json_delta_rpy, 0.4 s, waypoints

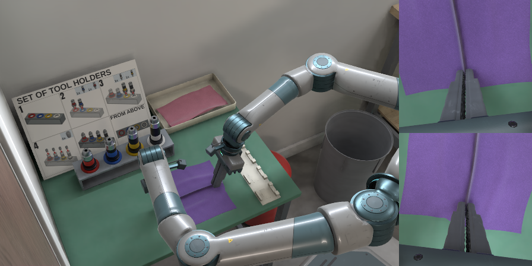R 554 278 16, 8 23 -97, 95 -31 0, 4. L 618 469 14, -1 -5 -100, -95 31 0, 3. Base. Camera -51 960 1366, 46 -45 -77, -70 -72 1

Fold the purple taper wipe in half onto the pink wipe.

{"right": {"position": {"x": 0.5, "y": -0.4, "z": 8.5}, "rotation": {"roll": 2.8, "pitch": -0.8, "yaw": 0.0}, "grip": 0.04}, "left": {"position": {"x": 0.0, "y": 0.5, "z": 7.3}, "rotation": {"roll": 2.8, "pitch": -0.8, "yaw": 0.0}, "grip": 0.05}, "base": {"forward": 0.0, "left": 0.1, "turn_left": 0.0}}
